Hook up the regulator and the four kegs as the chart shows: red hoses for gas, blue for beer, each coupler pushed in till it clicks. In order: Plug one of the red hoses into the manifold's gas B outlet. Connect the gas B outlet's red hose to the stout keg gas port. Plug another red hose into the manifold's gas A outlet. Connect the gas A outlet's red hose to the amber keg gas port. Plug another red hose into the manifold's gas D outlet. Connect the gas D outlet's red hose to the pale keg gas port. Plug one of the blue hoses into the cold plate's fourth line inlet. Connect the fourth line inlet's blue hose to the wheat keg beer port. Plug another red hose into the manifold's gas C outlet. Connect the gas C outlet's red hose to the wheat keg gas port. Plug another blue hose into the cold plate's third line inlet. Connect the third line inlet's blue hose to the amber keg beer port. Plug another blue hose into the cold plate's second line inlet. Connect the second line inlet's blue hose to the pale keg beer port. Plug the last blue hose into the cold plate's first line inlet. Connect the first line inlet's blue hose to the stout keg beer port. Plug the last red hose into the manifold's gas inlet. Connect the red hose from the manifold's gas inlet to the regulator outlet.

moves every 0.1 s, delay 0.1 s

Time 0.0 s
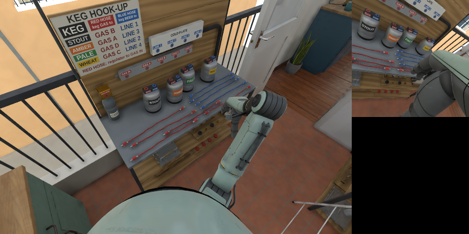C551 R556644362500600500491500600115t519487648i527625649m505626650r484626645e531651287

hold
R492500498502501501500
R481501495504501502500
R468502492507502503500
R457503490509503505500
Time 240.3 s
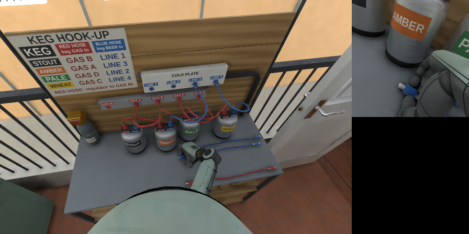C551 R509738365470595497461491592012t523534628i523578631m507552589r486548580e508664266

Ri500495500
Rt499497501i500498500
Rt499501499i500497498m500501499r500500499
Rt500506497i501493496m501500497r500500497
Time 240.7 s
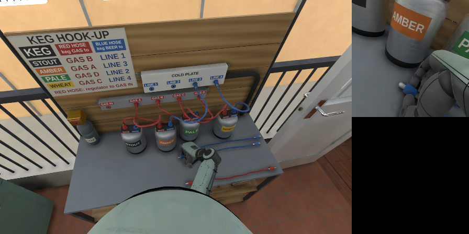C551 R509738365470595497461490592007t523537628i524574631m507552589r486548579e508664266

Rt501511495i502489494m501500496r500500496
R500504499t501510496i502491495m500500496
Rt501511497i502489496m500500496r500500497
R499505499t501510497i502490496m500500496r500500497
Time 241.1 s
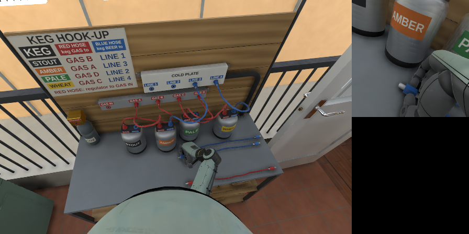C551 R509738365470595497461490592005t523538627i524572629m508552585r486548575e508664266

Rt501508498i501492498m500500496r500501497
Ri501492497m500500496r500501497
hold
Rm500501497r500501498
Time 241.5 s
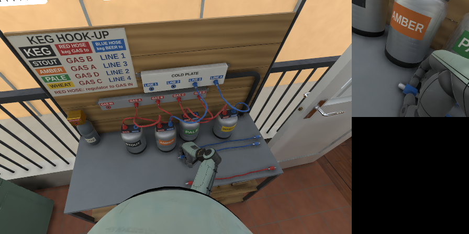C551 R509738365470595497461490592005t523538627i524572630m508553580r486549572e508664266

R499502499
R499491498
R497477497499501500500r500501499
R493465492498504500500t501509497i501492497
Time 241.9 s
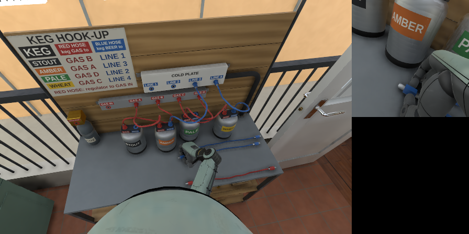C551 R509737364469595496461491592005t522539628i524571630m508554578r486550570e508664265

R488462486497506501500t501510496i501491496r500501499
R484461482497508501500t502511496i502490496
R482461479496510501500t502511495i502489495
R480460477495510502500t502512495m500500499
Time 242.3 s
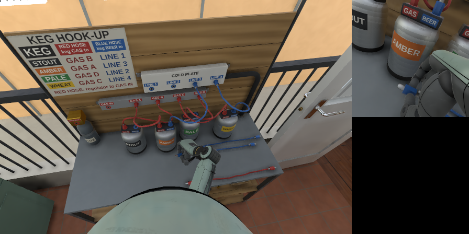C551 R504721359469595496470494595004t522539628i524571630m508554577r486551569e503666255

R479459476494510502500t502513495i502488494r500501499
R479459477495511502500
R478458478496511502500
R477457481496511502500
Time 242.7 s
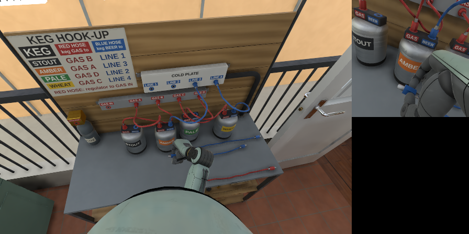C551 R495703348466594495486500599003t523540628i524571631m508554577r486552568e497667241

R476457485497512502500
R475456489499512501500
R475455494500512500500
R474456499502511500500
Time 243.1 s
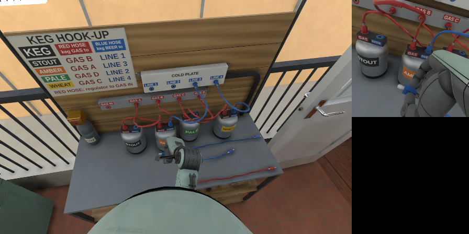C551 R485683342464593499505503600003t523540628i524571631m508553577r486552568e497666234

R473456504504511500500
R473457509505512499500
R472458513506511498500
R472459516507510498500
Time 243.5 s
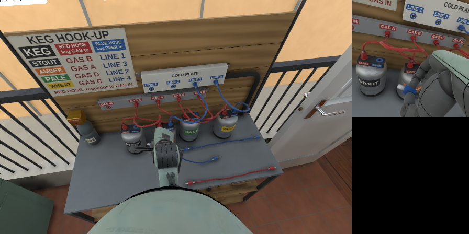C551 R473663343467594511524497597003t523540628i524571631m508553577r486552568e499667241

R473460518508511497500
R473461519509511497500
R473462519508510497500
R473462519508510497500
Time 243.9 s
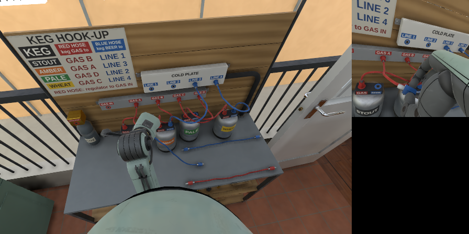C551 R461645352474592528540484590003t523540628i524571631m508554577r486552568e491665258

R474462520508511497500i503487493m500501499
R487470520507513497500
R505482520505516498500
R523495521503517499500
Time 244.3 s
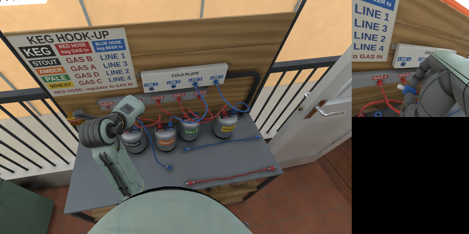C551 R452629361485589542554472579003t523540628i525571631m508554576r486552568e477660273

R535504521501517499500
R540508525501518499500t501510495
R538507530501518500500t501511495i501486492
R534506535500518501500
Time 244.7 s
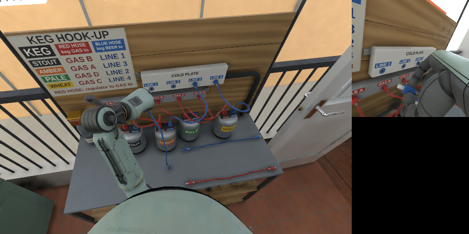C551 R466629371498588547573469561003t523540628i525571632m508554576r486552568e476658279

R531505537500517501500t502511495
R527505536502517503500i503487493
R522504533504517505500
R519504530504516507500
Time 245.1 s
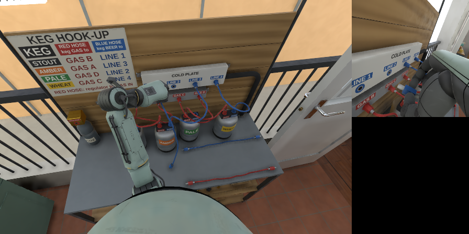C551 R480632387508588547588472539003t523540628i524571631m508554576r486552568e476653290

R516505528504515508500
R517511526501514507500
R520518524498511505500
R521523519494507502500
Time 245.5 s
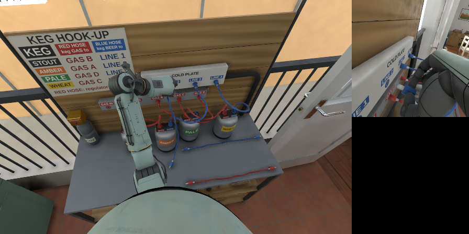C551 R488635400510587548597481516003t523540628i525571631m508554576r486552568e477646301

R521525512491503500500
R518522507491500499500
R513517505493499499500
R507509502496500499500
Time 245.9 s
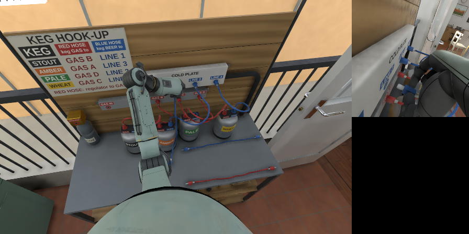C551 R497646406512592537598483511003t523540628i525571631m508554576r486552568e481643306

R502503500r500500499
Rt501507497i500491495
Rt501504498i500493496
hold
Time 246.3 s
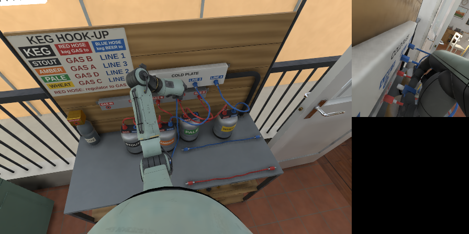C551 R499648407512593534598483512003t523540628i525571631m508554576r486552567e482643307

hold
Ri501494497
R500499501499499500500
R499498506495495499500
